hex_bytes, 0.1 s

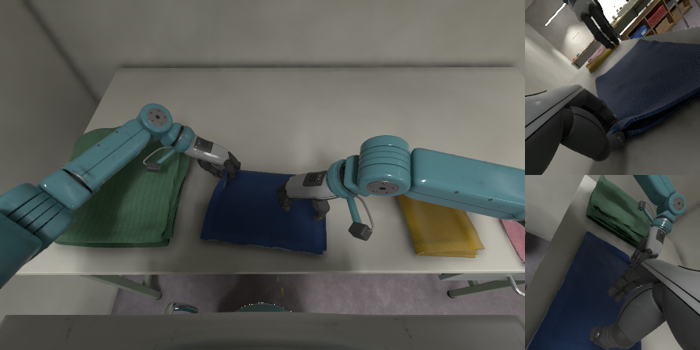R 87 488 223, 8 100 -4, -89 9 44, 52, tips 15 14 124, 21 80 125, 5 81 125. L -102 559 359, 20 98 -2, -97 20 10, 3, tips 17 -42 121, 21 -59 124, 4 -60 124. Base. Head 0 57. Camera 1376, 0 84 54, 100 0 0

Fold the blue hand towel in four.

80080080080080080075F8008008008008008008008008008017F87FD800800800FFF7FE7DC7EA80181C7F58008117F6800800800800800
